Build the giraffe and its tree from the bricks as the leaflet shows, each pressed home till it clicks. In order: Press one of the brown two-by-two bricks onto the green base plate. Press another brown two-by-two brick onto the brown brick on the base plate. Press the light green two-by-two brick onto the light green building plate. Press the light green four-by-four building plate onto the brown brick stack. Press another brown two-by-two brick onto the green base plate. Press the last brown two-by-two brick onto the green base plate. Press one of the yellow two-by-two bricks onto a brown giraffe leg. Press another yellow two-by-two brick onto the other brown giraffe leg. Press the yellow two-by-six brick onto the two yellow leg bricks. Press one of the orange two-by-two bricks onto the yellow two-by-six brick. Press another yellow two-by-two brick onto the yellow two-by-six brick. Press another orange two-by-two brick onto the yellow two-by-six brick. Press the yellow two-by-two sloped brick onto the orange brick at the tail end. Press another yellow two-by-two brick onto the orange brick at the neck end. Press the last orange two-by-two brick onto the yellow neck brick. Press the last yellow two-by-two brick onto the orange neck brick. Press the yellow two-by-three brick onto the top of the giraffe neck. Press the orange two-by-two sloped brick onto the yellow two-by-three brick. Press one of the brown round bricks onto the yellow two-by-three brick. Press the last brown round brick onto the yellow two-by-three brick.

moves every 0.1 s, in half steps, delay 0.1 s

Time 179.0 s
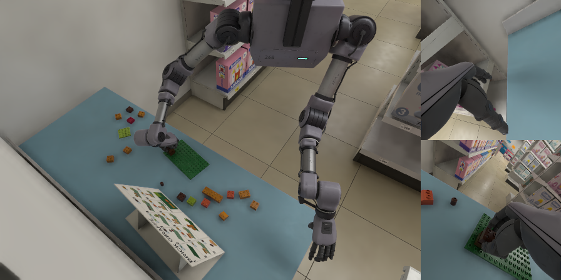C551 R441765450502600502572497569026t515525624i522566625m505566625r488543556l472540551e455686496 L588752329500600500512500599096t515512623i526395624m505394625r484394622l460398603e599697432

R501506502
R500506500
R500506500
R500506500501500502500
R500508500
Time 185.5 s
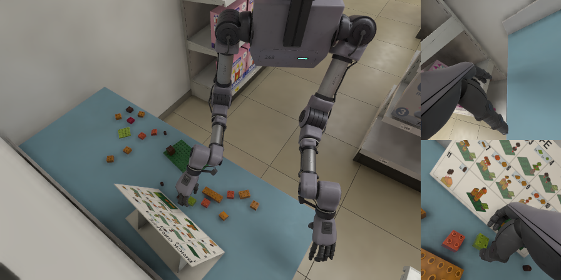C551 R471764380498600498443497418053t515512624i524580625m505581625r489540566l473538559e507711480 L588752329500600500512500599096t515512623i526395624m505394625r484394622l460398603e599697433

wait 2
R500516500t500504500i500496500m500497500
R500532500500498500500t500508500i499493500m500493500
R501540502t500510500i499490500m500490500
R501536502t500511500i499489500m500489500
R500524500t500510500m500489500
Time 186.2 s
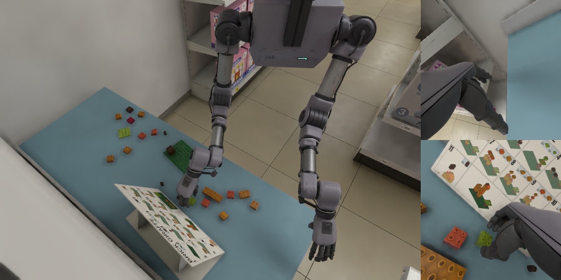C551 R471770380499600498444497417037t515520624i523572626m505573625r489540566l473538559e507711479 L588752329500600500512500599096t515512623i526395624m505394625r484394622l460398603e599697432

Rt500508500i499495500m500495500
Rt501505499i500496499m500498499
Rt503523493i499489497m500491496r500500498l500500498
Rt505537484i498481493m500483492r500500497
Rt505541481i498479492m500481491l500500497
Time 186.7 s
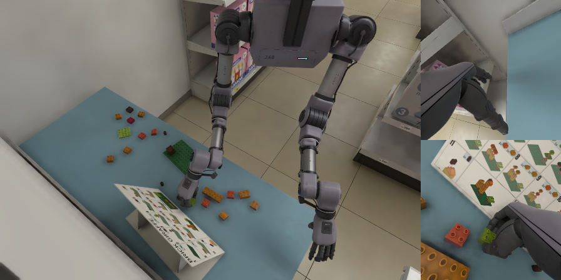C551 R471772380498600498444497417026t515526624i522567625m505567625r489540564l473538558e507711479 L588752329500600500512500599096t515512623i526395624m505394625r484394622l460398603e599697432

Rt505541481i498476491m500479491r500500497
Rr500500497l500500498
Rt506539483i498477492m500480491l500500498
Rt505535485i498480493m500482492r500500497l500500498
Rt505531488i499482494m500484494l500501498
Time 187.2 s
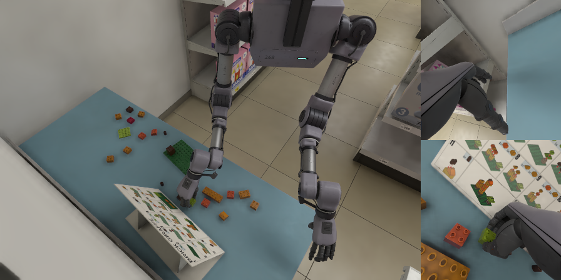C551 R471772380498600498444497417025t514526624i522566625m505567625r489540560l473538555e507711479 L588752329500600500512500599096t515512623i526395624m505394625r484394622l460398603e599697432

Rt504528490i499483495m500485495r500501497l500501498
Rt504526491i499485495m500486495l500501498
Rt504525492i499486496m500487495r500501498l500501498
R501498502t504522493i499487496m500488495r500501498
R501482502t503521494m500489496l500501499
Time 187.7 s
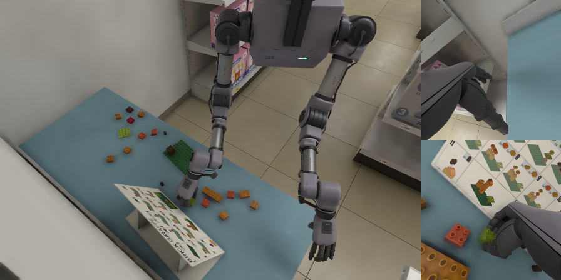C551 R471772380498600498444497417026t515526624i522566625m505566625r488542557l472539552e507711479 L588752329500600500512500599096t515512623i526395624m505394625r484394622l460398603e599697432

R500464500r500501499
R499450498t503525492i499486496m500488496
R499452498t503528490i499485495m500487495
R500472500t503531489i499484495m500486494
R500490500t503532488i499483495m500485494
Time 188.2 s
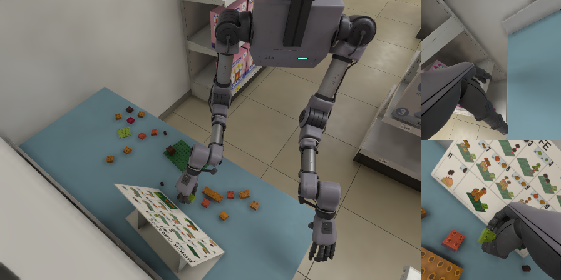C551 R471762380498600498444497417026t515525624i522566625m505566625r488543556l472540551e507711480 L588752329500600500512500599096t515512623i526395624m505394625r484394622l460398603e599697432

Rt504532488
hold
Rt504530489
Rt504529490i499484495m500486494
Rt504526491i499485495m500487495 B497499495
Rt503525492i499486496m500488496 B490496482
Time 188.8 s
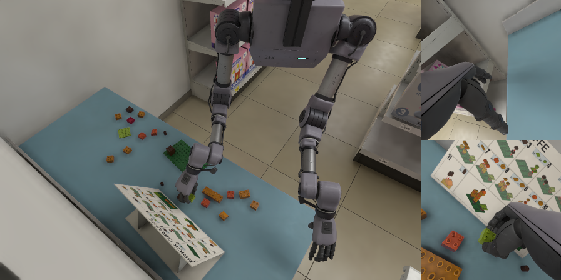C551 R470762381498600498444497417026t514525624i522566626m505566625r488543556l472540551e507711481 L588751329500600500512500599096t515512623i526395624m505394625r484394622l460398603e599697433

B480492463
Rt503524493i499487496m500489496 B472489447
Rt503523493 B466488437
B466488436
Rt503522493i499488496 B469489443
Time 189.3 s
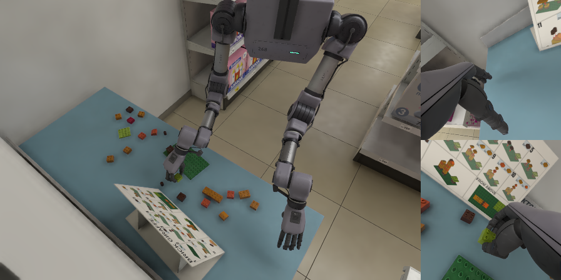C551 R450762415498600498430497429026t515525624i522566626m505566625r488543556l472540551e504711507 L556752343500600500529500596096t515512623i526395624m505394625r484394622l460398603e585697443

Rt503525492i499487496 B477492457
Rt503527491i499486496m500487495 B488495477
Rt503529490i499484495m500486494
hold
hold
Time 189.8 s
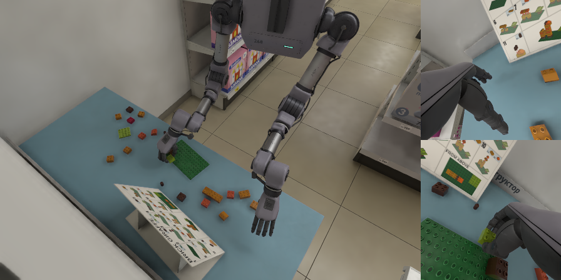C551 R443762432498600498424497435026t514525624i522566626m505566625r488543556l472540551e504711519 L543751351500600500537500593096t515512623i526395624m505394625r484394622l460398603e580697449

hold
hold
hold
R500498500
R494488505t504528490i499485495
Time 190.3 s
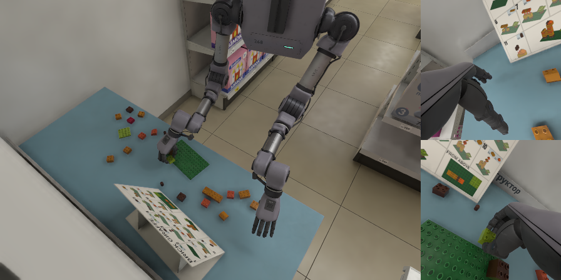C551 R443762432498600498424497435026t514525624i522566626m505566625r488543556l472540551e504711519 L543752351500600500537500593096t515512623i526395624m505394625r484394622l460398603e580697449

R486478511500502500500
R465478527500504500500
R443486544500506500500
R419496562500508500500
R403504574500510500500
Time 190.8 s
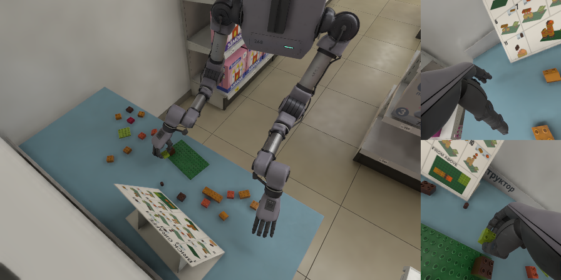C551 R432758440498600498422497438026t515525624i522566625m505566625r488543556l472540551e493709527 L543752351500600500537500593096t515512623i526395624m505394625r484394622l460398603e580697449

R396510579500510500500
R396510581500512500500
R393510584500512500500
R393508581500512500500
R393510581500512500500
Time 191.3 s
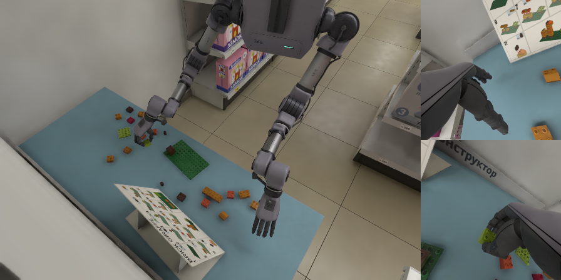C551 R405761461498600499416498446026t515525624i522566625m505566625r488543556l472540551e472698542 L543752351500600500537500593096t515512623i526395624m505394625r484394622l460398603e580697449

R395510580500510500500
R396510581500510500500
R398510580500512500500
R406508571500512500500
R424508558500508503500
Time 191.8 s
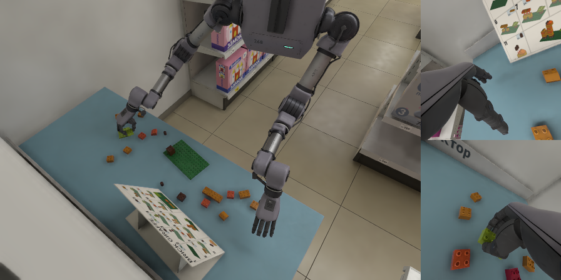C551 R378764481499600498411499454026t515525624i522566625m505566625r488543556l472540551e459687544 L543752351500600500537500593096t515512623i526395624m505394625r484394622l460398603e580697449

R449514539500506503500
R473520523
R490516507
hold
hold
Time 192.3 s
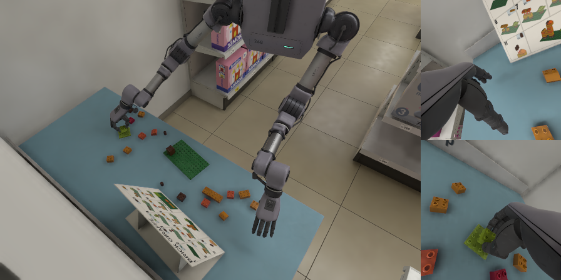C551 R371767487498600498410497457026t515525624i522566625m505566625r488543556l472540551e457687540 L543752351500600500537500593096t515512623i526395624m505394625r484394622l460398603e580697449

R500502500
hold
R500500500
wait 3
R499500498
hold
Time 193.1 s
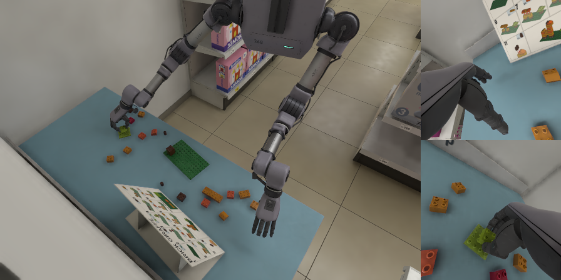C551 R371767487498600498410497457026t515525624i522566625m505566625r488543556l472540551e457687540 L543752351500600500537500593096t515512623i526395624m505394625r484394622l460398603e580697449

hold
hold
R502504499
R502508499
hold
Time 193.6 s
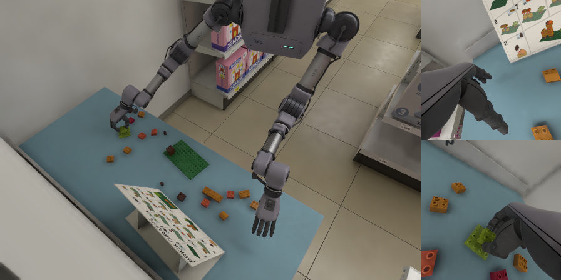C551 R371767487498600498410497457026t515525624i522566625m505566625r488543556l472540551e457688539 L543752351500600500537500593096t515512623i526395624m505394625r484394622l460398603e580697449

R500502500
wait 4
Rt502528491
hold
hold
R499494498502506499500t503526491i499486496m500488495
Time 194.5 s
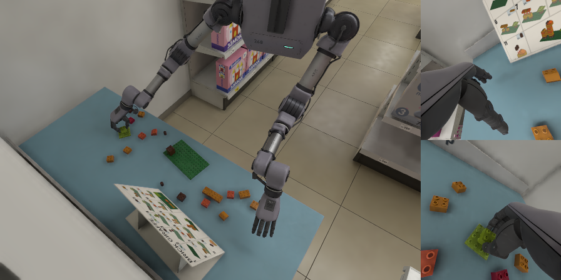C551 R371768487498600498410497457026t514525624i522566625m505566625r488543556l472540551e457688539 L543752351500600500537500593096t515512623i526395624m505394625r484394622l460398603e580697449

R500488497502512499500
R499488496502516499500t504525492i499487496
R499494498503514500500
R499506496501510502500
R500516497500506500500
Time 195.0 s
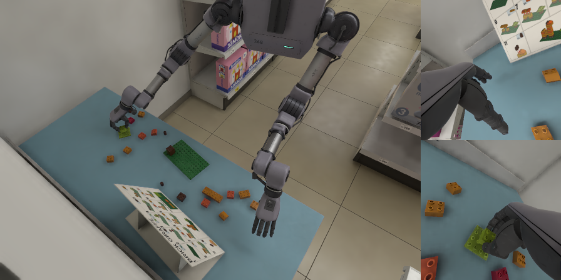C551 R371766486498600500406498466026t514525624i522566626m505566625r488543556l472540551e458689538 L543752351500600500537500593096t515512623i526395624m505394625r484394622l460398603e580697449

hold
R500506500
Rt503526491
hold
hold
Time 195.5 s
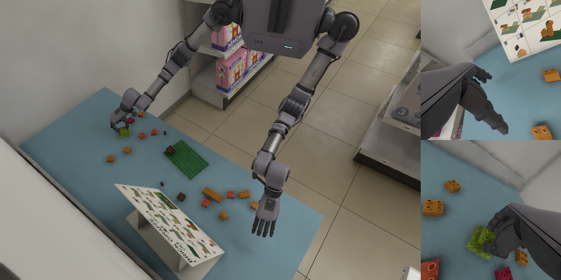C551 R371768486499600500405499468026t514525624i522566626m505566625r488543556l472540551e458690536 L543752351500600500537500593096t515512623i526395624m505394625r484394622l460398603e580697449

Rt504528490i499485495m500487494
hold
hold
Rt504530489i499484495m500486494
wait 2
R500502500
R500504500498500501500t503529490
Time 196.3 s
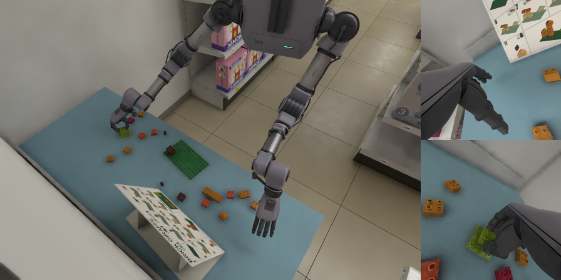C551 R371768486499600500405499468026t515525624i522566625m505566625r488543556l472540551e458690536 L543752351500600500537500593096t515512623i526395624m505394625r484394622l460398603e580697449

R500508500
R501508502t503528490i499485495m500487495
R500506500t503527491i499486496m500488495
R500506500
R501508502t503526492
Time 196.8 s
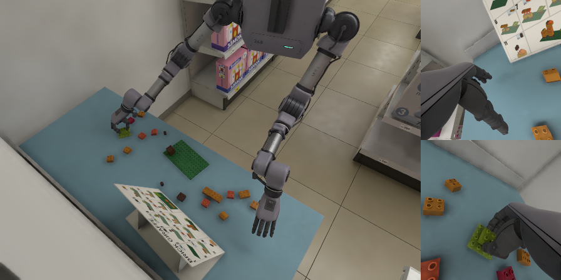C551 R371770486498600499405498468026t514525624i522566626m505566625r488543556l472540551e459690535 L543752351500600500537500593096t515512623i526395624m505394625r484394622l460398603e580697449

R504508502
R504508502m500488496
hold
hold
R504512502t504528490m500487495
R507516502
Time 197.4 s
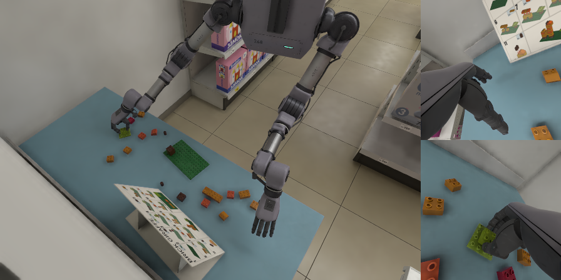C551 R371770486498600499405498468026t514525624i522566626m505566625r488543556l472540551e459691534 L543752351500600500537500593096t515512623i526395624m505394625r484394622l460398603e580697449

R507518502t504529490i499485495
R507518502t504530489i499484494m500486494
Rt504532489i499484495
Rt504534488i499484495m500486495
Rt505536485i499482494m500485494
Rt505536486
Rt505535486
R504506502
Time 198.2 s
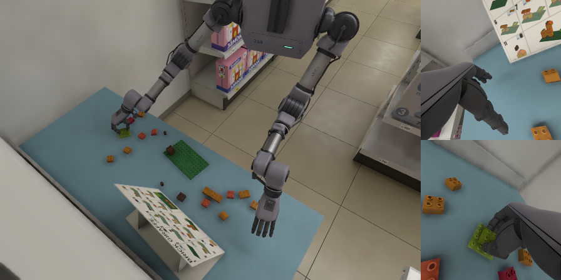C551 R371771486498600499405497468025t514525624i522565625m505565624r488543556l472540551e459691534 L542752351500600500537500593096t515512623i526395624m505394625r484394622l460398603e580697449

R501496502
R500478500t504533488i499483495m500485495
R500462500t504531489i499484495m500486495
R503454498500498500500t504529490i499485495m500487495
R517460492500496500500t504527491i499486496
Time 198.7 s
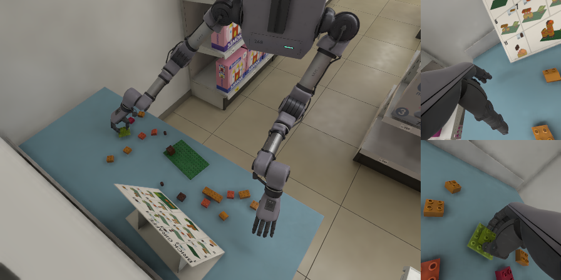C551 R371766486498600499405498468026t514525624i522566626m505566625r488543556l472540551e457688540 L543752351500600500537500593096t515512623i526395624m505394625r484394622l460398603e580697449

R540474480500492500500t504525492m500488495
R561484468500490500500t503524493i499487497m500489496
R583488457499486498500t503523493i499487496
R595488450499482498500
R605488446500480497500i499488496m500490496
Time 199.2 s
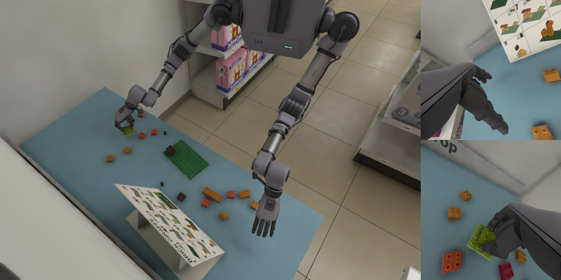C551 R385760479498600499409498460026t515525624i522566626m505566625r488543556l472540551e461688549 L543752351500600500537500593096t515512623i526395624m505394625r484394622l460398603e580697449

R609488442502480499500t503526492i499487496m500489496
R608488443500482500500t503529490i499485495m500487495
R610488444499482498500t503530490i499484495
R612488443499480498500
R608486443499480498500
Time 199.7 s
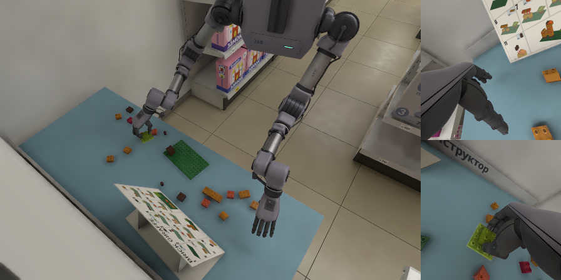C551 R413756464498600499417498445026t514525624i522566626m505566625r488543556l472540551e475697549 L543752351500600500537500593096t515512623i526395624m505394625r484394622l460398603e580697449

R603486444499480498500
R595488450500482497500t504528490i499485495
R580494457502486499500
R560500467500490500500
R537512479500494500500
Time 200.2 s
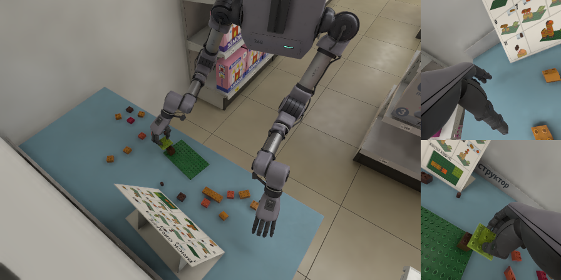C551 R437754452499600499426498433026t514525624i522566626m505566625r488543556l472540551e494706541 L543752351500600500537500593096t515512623i526395624m505394625r484394622l460398603e580697449

R518520491499496498500
R508518497
hold
hold
hold
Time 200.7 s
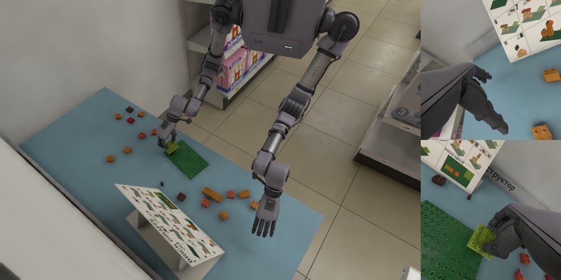C551 R441757450499600498427498431026t514525624i522566626m505566625r488543556l472540551e497707540 L543752351500600500537500593096t515512623i526395624m505394625r484394622l460398603e580697449

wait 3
R500504500501500504500
R500506500500500507500
R500508500
R498508501
R498508501
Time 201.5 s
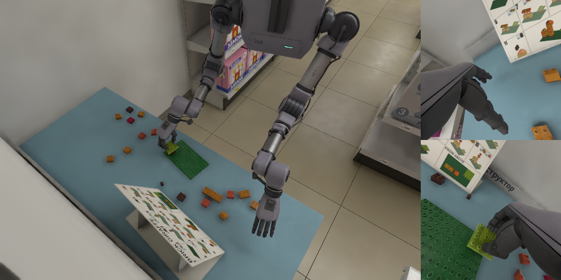C551 R441758450496600498427496431026t514525624i522566626m505566625r488543556l472540551e499708539 L543752351500600500537500593096t515512623i526395624m505394625r484394622l460398603e580697449

R500506500
R503508500
R501510502
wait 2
R504512502t504531489i499485495m500486494
R505516504
R505520504
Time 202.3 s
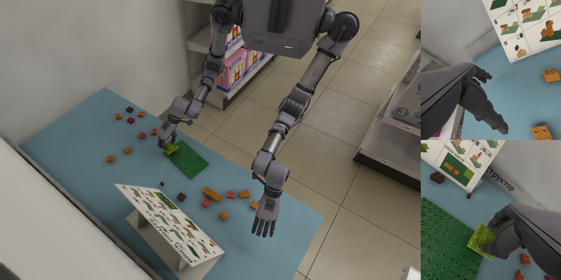C551 R440759450496600498428495431026t514525624i522565625m505565625r488543556l472540551e499708539 L543752351500600500537500593096t515512623i526395624m505394625r484394622l460398603e580697449

R505524504i499484495
Rt504532489i499483495m500485494
Rt504533488i499483494
Rt504534488
hold
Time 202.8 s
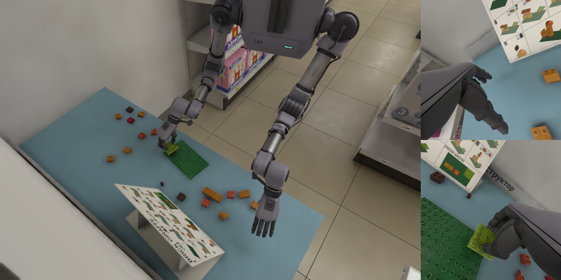C551 R440759450496600498428496431025t513525624i522565625m505565625r488543556l472540551e500708539 L542752351500600500537500593096t515512623i526395624m505394625r484394622l460398603e580697449

R505522506
R504500505
R501486502t505532488
R500482500
R497482500t504530489i499484495m500486494
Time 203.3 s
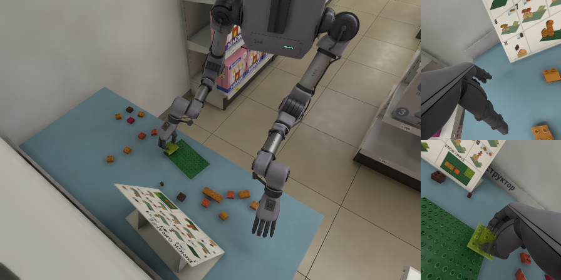C551 R441758450496600499427496431026t514525624i522565625m505566625r488543556l472540551e499708539 L543752351500600500537500593096t515512623i526395624m505394625r484394622l460398603e580698449

R497490500
R500496500t504529490i499485495
Rt503528491m500487495
Rt503527491
hold
Ri499486496m500488495
hold
R500500497499500498500
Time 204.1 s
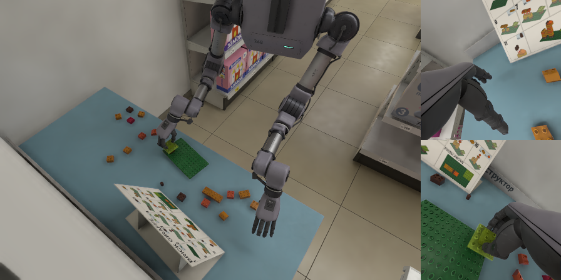C551 R441757450496600498427496431026t514525624i522566625m505566625r488543556l472540551e499708539 L543752351500600500537500593096t515512623i526395624m505394625r484394622l460398603e580697449

Rt503526492
hold
hold
Rt503525493i499487496
Rm500489496
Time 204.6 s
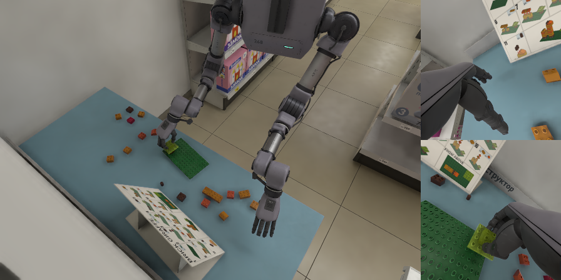C551 R441757450497600498427496431026t514525624i522565625m505566625r488543556l472540551e498708539 L543752351500600500537500593096t515512623i526395624m505394625r484394622l460398603e580697449

Rt503527491i499486495m500488495
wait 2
Rt503529490i499485495m500487495
R500498500t504531489i499484495m500486494
R500490500
R501482502500502500500
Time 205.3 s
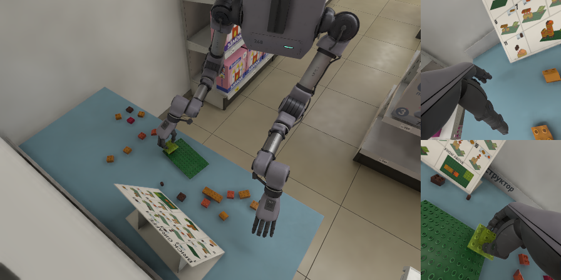C551 R441757450497600498427496431026t514525624i522565625m505566625r488543556l472540551e498708539 L543752351500600500537500593096t515512623i526395624m505394625r484394622l460398603e580697449

hold
R500500500t503529490i499485495m500487495
R500508500t503527491i499486495m500488495
R499508498
R500506500t503526492i499487496m500489496
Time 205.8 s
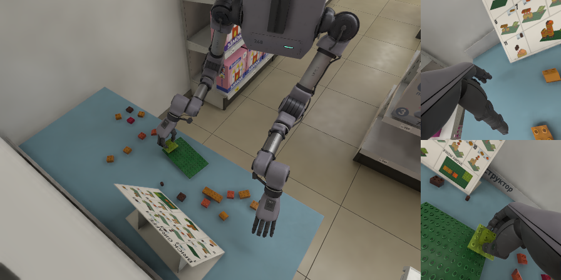C551 R441755450496600498427496432026t513525624i522565625m505566625r488543556l472540551e499708539 L543752351500600500537500593096t515512623i526395624m505394625r484394622l460398603e580697449

R500506500
R501506502
R501506502
R501504502
hold
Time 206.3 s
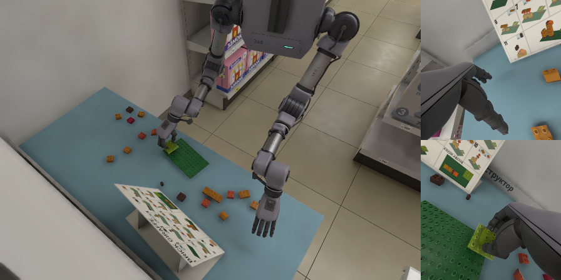C551 R441757450497600498427496432026t513525624i522565625m505566625r488543556l472540551e499708539 L543752351500600500537500593096t515512623i526395624m505394625r484394622l460398603e580697449

hold
hold
R502504499
R502508499
R501510502
R501508502t504525492
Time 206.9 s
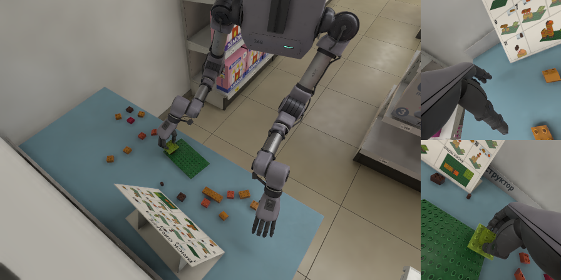C551 R441758450497600498427496432026t513525624i522565625m505566625r488543556l472540551e500708539 L543752351500600500537500593096t515512623i526395624m505394625r484394622l460398603e580697449

R501506502
hold
Rt504527491i499486495m500488495
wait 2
Rt504529490i499485495m500487494
hold
Rt504530490m500486495
hold
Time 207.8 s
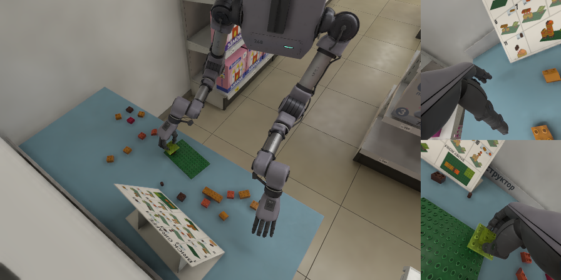C551 R441759450497600498427496432026t513525624i522565625m505566625r488543556l472540551e500708539 L543752351500600500537500593096t515512623i526395624m505394625r484394622l460398603e580697449

hold
R501504502t504528490m500487494
R501508502
R502510503t504527491i499486496m500488495
R502512503
R502514503t504531490i499484495m500486495
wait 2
